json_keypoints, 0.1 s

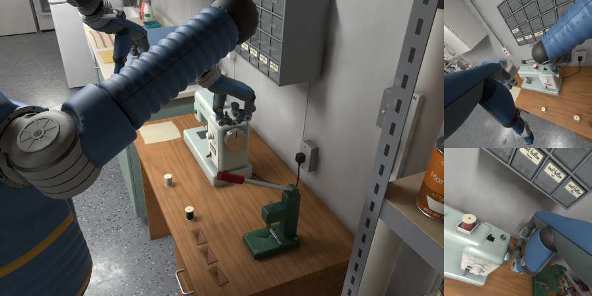R 797 -321 290, 1 -3 -100, 62 -79 3, 2, tips 30 54 176, 33 93 178, 11 71 105, -18 68 93. L 599 -50 512, 0 0 -100, -100 0 0, 154, tips 26 17 196, 37 -167 198, 7 -168 200, -22 -169 194. Camera -378 -771 991, 77 33 -54, 39 -92 0
{"right": {"points": [795.1, -316.8, 409.5, 789.6, -312.0, 289.1, 803.4, -329.7, 289.9], "thumb": [29.5, 53.7, 175.7], "index": [32.6, 93.1, 178.0], "middle": [11.3, 70.9, 104.5], "ring": [-18.4, 67.5, 92.6]}, "left": {"points": [598.9, -50.4, 631.7, 512.1, -50.2, 511.7, 685.7, -50.0, 511.7], "thumb": [26.5, 17.3, 196.4], "index": [37.1, -167.0, 198.5], "middle": [7.1, -167.7, 199.6], "ring": [-22.0, -168.5, 193.7]}}

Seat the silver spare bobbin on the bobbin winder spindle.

{"right": {"points": [837.6, -305.3, 423.3, 834.3, -301.9, 303.0, 846.9, -317.3, 303.9], "thumb": [30.2, 56.1, 174.8], "index": [32.6, 90.9, 177.0], "middle": [11.3, 70.9, 104.7], "ring": [-18.4, 67.5, 92.7]}, "left": {"points": [600.2, -50.4, 630.8, 513.2, -50.1, 511.0, 686.8, -50.1, 510.7]}}
